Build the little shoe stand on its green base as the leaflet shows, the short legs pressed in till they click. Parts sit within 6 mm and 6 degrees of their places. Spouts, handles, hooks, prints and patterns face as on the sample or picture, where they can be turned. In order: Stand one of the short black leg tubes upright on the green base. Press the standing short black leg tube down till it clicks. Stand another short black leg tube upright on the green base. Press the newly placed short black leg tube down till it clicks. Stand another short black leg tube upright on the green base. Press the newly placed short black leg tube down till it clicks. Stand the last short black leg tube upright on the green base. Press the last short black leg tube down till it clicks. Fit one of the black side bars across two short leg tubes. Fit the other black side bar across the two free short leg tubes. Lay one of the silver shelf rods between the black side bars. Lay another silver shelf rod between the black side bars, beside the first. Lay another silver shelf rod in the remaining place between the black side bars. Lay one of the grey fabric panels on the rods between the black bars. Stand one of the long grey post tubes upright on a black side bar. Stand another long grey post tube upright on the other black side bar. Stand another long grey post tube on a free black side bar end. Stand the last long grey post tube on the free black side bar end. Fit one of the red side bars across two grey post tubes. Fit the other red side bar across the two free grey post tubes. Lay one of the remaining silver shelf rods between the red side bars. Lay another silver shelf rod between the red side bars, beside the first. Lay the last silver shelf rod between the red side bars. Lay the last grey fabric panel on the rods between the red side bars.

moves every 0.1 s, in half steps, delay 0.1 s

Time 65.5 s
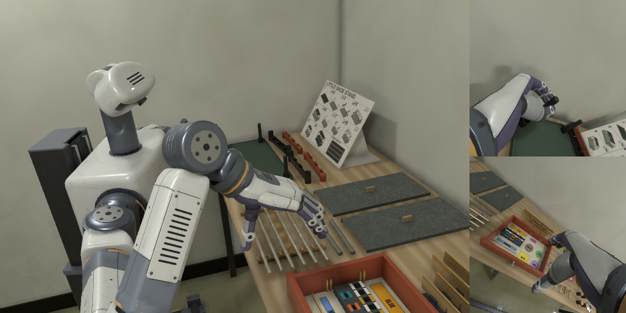C525 R507598380506600503597494524096t515488623i521606624m504606625r487607622l472604602e448612328 L456663682592509537537500407010t515465624i524439625m506440625r490458556l478458551e376621587

hold
hold
L502506501503500503500
L501514502505500505500
L501518502505500505500t503484495r500499499
L501518502
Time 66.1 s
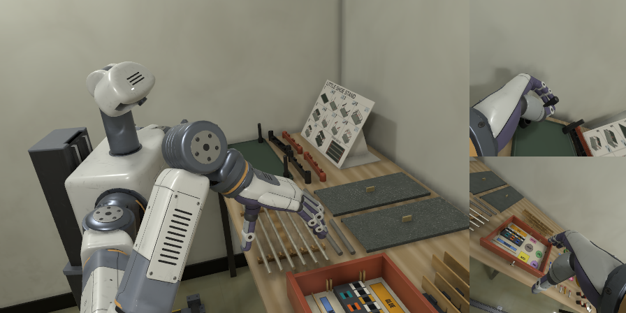C525 R507598380506600503597494524096t515488623i521606624m504606625r487607622l472604602e448612328 L456665683592510537537503407010t515465624i524439625m506440625r490458556l478458551e377622588

L502516501
L500514500
hold
hold
Lt500484494
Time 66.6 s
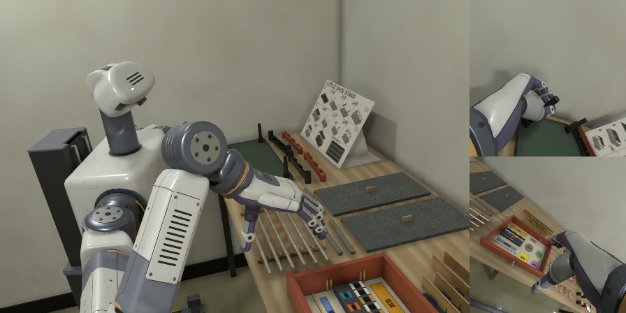C525 R507598380506600503597494524096t515488623i521606624m504606625r487607622l472604602e448612328 L456667683592510538537504407010t517465624i524439625m506440625r490457556l478458551e378623588

hold
L500506500
L500502500
L500494500
L502488501
L500484500
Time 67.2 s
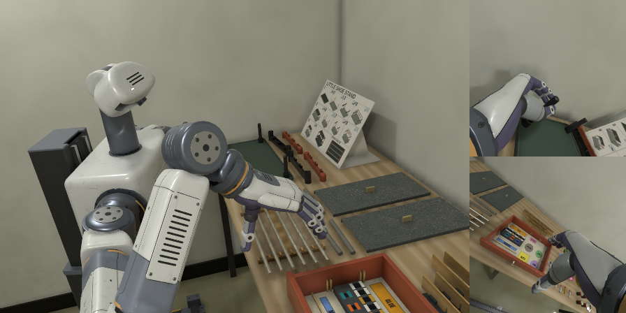C525 R507598380506600503597494524096t515488623i521606624m504606625r487607622l472604602e448612328 L456667683592510537537504407010t516465624i524439625m506440625r490457556l478458551e378623588

L500486500
hold
hold
L500500500
hold
hold
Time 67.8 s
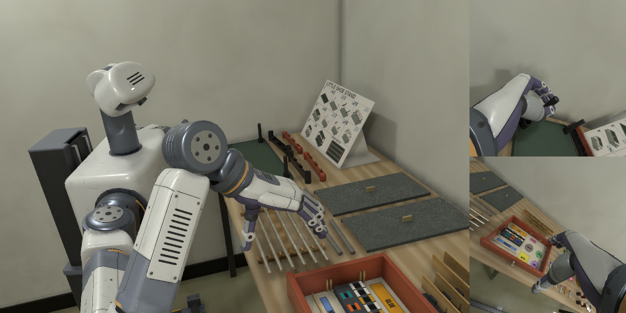C525 R507598380506600503597494524096t515488623i521606624m504606625r487607622l472604602e448612328 L456664683592511537537503407010t516465624i524439625m506440625r490457556l478458551e377621588

L499500498499500502500
L497504497501500504500
L497506497
L498508499
L500510500
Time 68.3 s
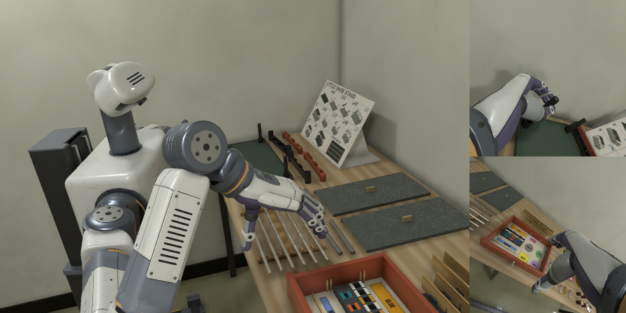C525 R507598380506600503597494524096t515488623i521606624m504606625r487607622l472604602e448612328 L455665682592512537537505407010t516465624i524439625m506440625r490457556l478458551e377621588

L500510500
L500512500
L500512500
hold
L500504500
